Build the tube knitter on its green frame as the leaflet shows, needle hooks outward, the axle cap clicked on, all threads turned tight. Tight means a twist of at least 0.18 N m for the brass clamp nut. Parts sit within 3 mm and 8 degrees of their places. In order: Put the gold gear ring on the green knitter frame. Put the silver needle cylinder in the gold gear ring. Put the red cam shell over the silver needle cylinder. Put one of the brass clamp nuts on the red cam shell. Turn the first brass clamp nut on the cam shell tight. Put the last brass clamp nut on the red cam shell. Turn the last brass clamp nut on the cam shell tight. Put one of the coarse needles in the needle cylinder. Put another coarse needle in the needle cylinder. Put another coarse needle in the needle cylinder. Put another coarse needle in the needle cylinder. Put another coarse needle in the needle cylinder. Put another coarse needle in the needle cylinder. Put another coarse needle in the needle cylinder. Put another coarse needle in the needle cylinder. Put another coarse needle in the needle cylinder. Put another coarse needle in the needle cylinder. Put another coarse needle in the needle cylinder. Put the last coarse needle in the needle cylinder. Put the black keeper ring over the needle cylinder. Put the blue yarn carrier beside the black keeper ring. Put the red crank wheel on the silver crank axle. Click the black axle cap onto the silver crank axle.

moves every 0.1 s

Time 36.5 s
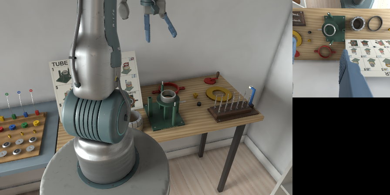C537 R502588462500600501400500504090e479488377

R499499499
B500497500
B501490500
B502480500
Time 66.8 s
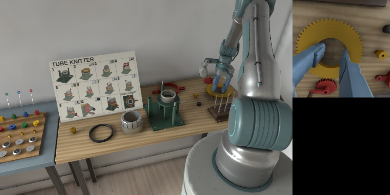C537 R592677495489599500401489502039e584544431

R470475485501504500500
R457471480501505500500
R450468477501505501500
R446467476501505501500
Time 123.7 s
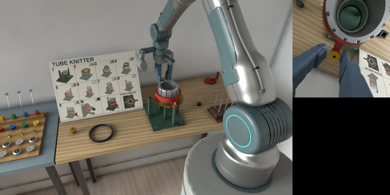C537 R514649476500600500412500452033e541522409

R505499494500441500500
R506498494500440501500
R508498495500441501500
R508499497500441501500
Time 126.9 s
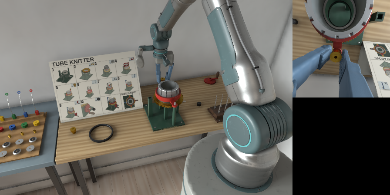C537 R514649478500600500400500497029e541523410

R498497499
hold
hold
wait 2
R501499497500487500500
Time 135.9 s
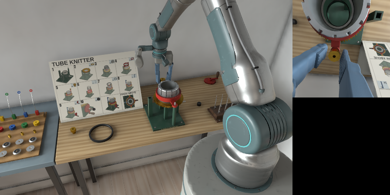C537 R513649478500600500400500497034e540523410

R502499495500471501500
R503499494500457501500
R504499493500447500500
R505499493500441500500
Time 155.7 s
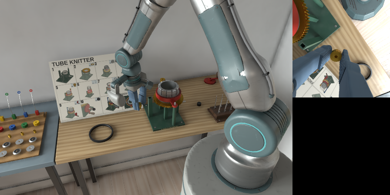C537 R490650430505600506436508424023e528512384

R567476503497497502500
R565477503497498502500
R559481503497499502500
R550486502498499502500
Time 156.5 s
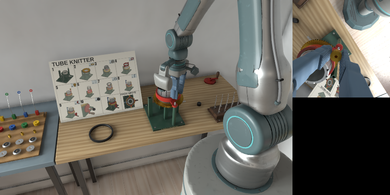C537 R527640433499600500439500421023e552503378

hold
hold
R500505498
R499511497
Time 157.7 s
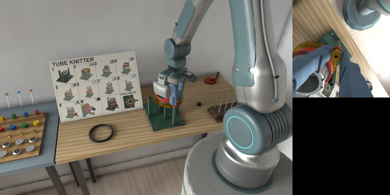C537 R526648432500600500439500421023e549505384

R499500502500528500500
R499500504500542499500
R499500505500552499500
R499500506501557499500
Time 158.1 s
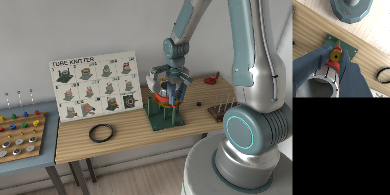C537 R525648434500600499406500465023e548506385

R501500506501559500500
R502500506501559499500
R503500506500559499500
R504500505500559499500
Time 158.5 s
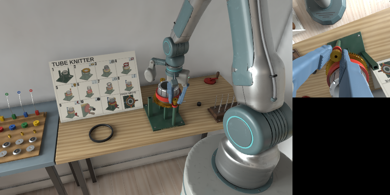C537 R525648436500600499412500548023e548507386

R505500505501559499500
R506499503501558499500
R507499502500558499500
R507499501500559499500
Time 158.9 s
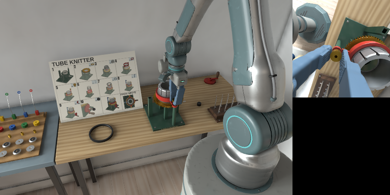C537 R527648437499600499467500595023e549507387

R507499500500559499500
R507499499500559499500
R506499498500557499500
R505499497499548499500
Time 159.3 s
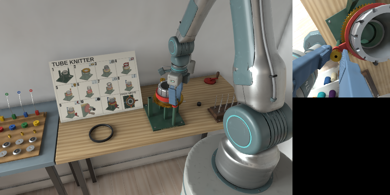C537 R530648437498600500558501581023e551506386

R504499498499537499510
R503499499500521499500
R503499501
R503499501
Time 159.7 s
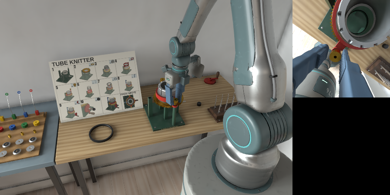C537 R531648437499600500582501557033e551506386

hold
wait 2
R501499499
hold
hold
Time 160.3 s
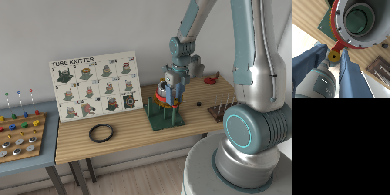C537 R531648437499600500582501557033e551506386

R500499500500487500500
R498499502500473500500
R496499503500458500500
R495499503500448501500
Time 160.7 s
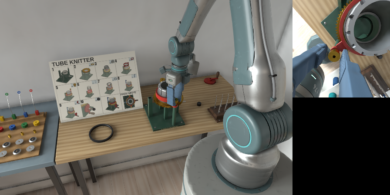C537 R530648438500600500557500582033e550506387

R494499502500443501500
R494499500500442501500
R493499498500441500500
R493499497501442501500
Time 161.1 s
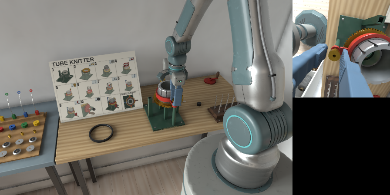C537 R527648438500600499476501597033e549507387

R494499496501442501500
R495499494500442501500
R496499493500442501500
R498499492500442501500
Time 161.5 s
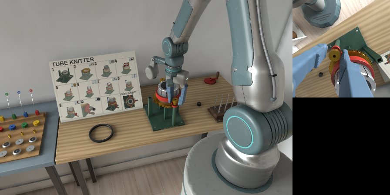C537 R525648437500600500411500546033e548507386

R499499492500442501500
R500498492500442500500
R502498492500442500500
R504499492500444501500
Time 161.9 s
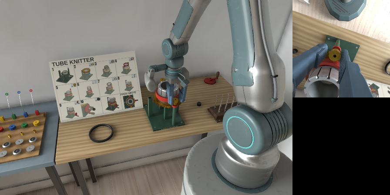C537 R524648434500600500407500464033e548506384

R504499494500453501500
R504499496500464500467
R503499498500480500500
R503499500500495500500
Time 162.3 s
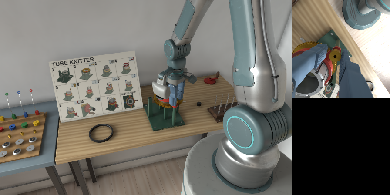C537 R526648432499600500438500421032e549505384

R501499501500512500500
R500499502500527500500
R499499504500542499500
R499499505500553499500
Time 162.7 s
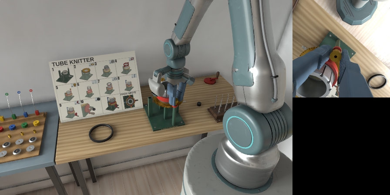C537 R525648433500600500415500447025e548506384

R500499506500558500500
R501499506501559500500
R502499506501559499500
R504499505500559499500
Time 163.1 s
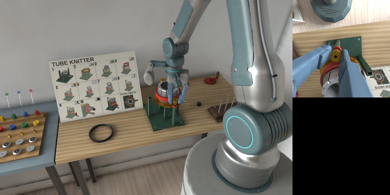C537 R525648435500600500402500518025e548506386

R505498505500558499500
R506498504501558499500
R506498503501558499500
R507498501500558499500
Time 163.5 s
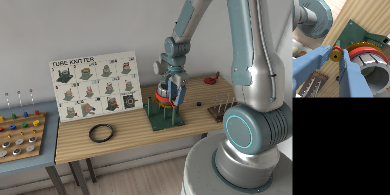C537 R527649438499600500459500591025e549507387

R507498500500558499500
R507498499500558499500
R507498498499558499500
R506498497499556499500
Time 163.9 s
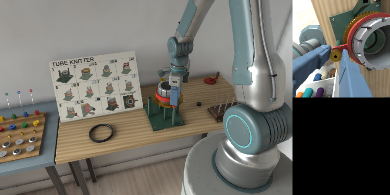C537 R529649437499600500542500591025e550506387

R505498497499547499500
R503498497500536500510
R503498499500520500508
R503498501500507500500
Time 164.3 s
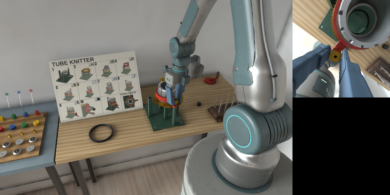C537 R531648437499600500582501557032e551506386

hold
hold
R501499498
hold
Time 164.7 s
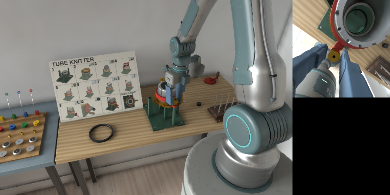C537 R531648437499600500582501557033e551506386

hold
hold
R499499500500487500500
R498499501500472499500
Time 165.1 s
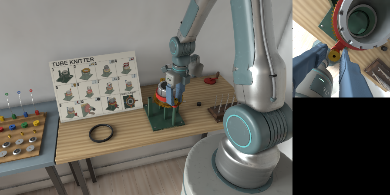C537 R531648437499600500575501567033e551506386

R496499503501458500500
R495499503501448501500
R494499502500443501500
R493498500500442500500
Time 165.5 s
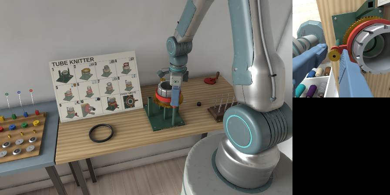C537 R528648439500600500508500600033e550507387

R493499498500442500500
R494499497500442501500
R494499496500442501500
R495499495500442501500
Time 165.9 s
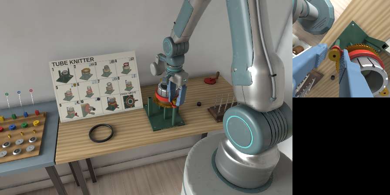C537 R525648437500600500431500572033e548507387

R496499493500442501500
R498499492500442501500
R499498492500442501500
R500498492500442501500
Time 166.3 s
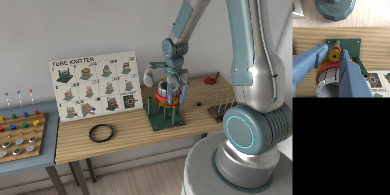C537 R524648435499600500400499495033e548506385

R502499492500442501500
R504499492500443501500
R504499493500452501500
R504499495500464500467
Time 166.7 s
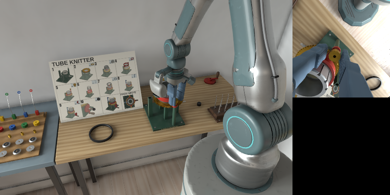C537 R525648432499600500431499428033e549505384

R503499498500480500500
R502499501500495500500
R501499502500513500500
R499499502500528500500
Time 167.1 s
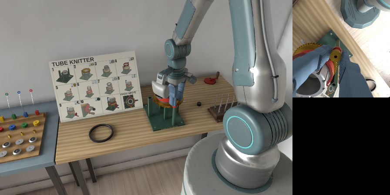C537 R526648432499600500430499429025e549505384

R499499503500542499500
R499499504500552499500
R500499505500557500500
R501498505501558500500
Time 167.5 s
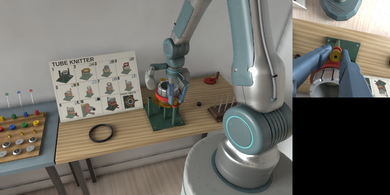C537 R525649435499600500400499497025e548506385

R502498505501558499500
R503498505500558499500
R504498504500559499500
R505498503500559499500
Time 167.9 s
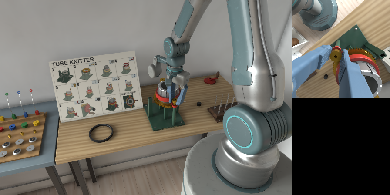C537 R526649437499600500432500574025e549507386

R506498502500558499500
R507498501500558499500
R507498500500558499500
R507498498500558499500
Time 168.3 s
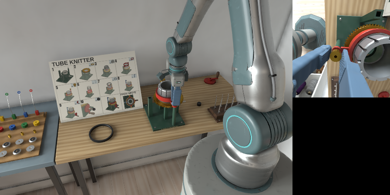C537 R528649438499600500511500599025e550507387

R506498497500558499500
R506498496499556499500
R505498496499548499500
R504498496500536499510
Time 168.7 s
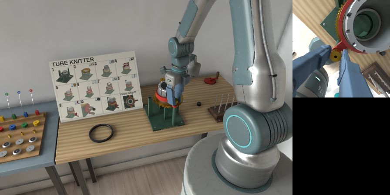C537 R530649437500600500576500565024e550506386

R503498498500520500508
R503498500
hold
hold
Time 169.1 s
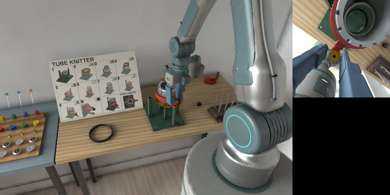C537 R531648437500600500582500557033e551506386

hold
R501499499
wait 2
R500499500500487500500
R498499502500472500500
R496499503501458500500
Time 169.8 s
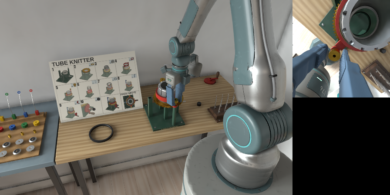C537 R531648437500600500570500571033e551506387

R495499503501448501500
R494499501500443501500
R493499500500442501500
R493499499501442501500
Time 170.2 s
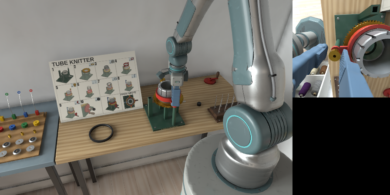C537 R528649438500600500498500600033e549507387

R494499497501442501500
R494499496500442500500
R494499495500442500500
R496499493500442501500
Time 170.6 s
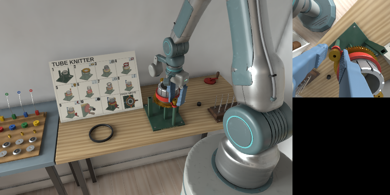C537 R525649437500600501431500572033e548507387

R498499492500442501500
R499499492500442501500
R500498492500441501500
R502498492500441500500
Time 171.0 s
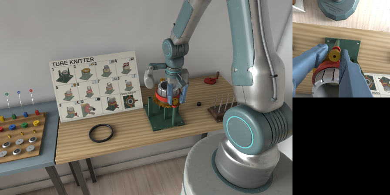C537 R524649434499600500401499484033e548506385

R504499492500444500500
R504499493500453501500
R504499495500464501467
R504499498500480500500
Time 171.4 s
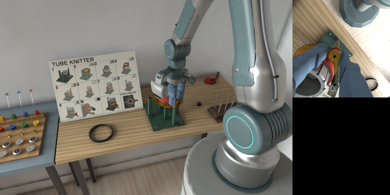C537 R525649432499600500434499424033e549505384

R503499501500495500500
R501499501500513500500
R499499501500528499500
R498499503500542499500
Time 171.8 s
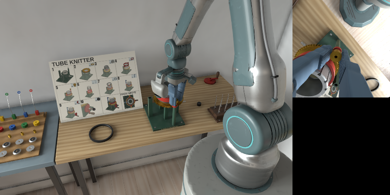C537 R526649433499600500425499434023e549506384

R498499504500552500500
R499499505500557500500
R501499505500558500500
R502499505500558500500
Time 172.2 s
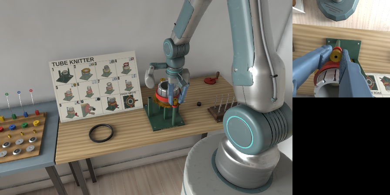C537 R525649435499600500400499508023e548506386

R503499505500558499500
R504499504500559499500
R505499504500559499500
R506499503500558499500
